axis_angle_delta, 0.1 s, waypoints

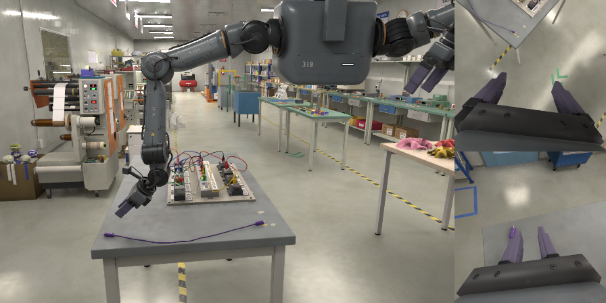R 78 -715 902, -16 -70 -70, -98 4 18, 32. L 307 182 1352, -41 -28 -87, -57 82 0, 94. Base. Camera 1237 -397 1408, -97 5 -24, 5 100 1

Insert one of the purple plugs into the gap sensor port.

right position: 3.6 -2.6 -3.0; rotation: -0.72 -0.41 -0.56 13.0
left position: 0.0 0.0 0.0; rotation: 0.74 0.16 -0.65 0.1
base: 0.0 0.0 0.0
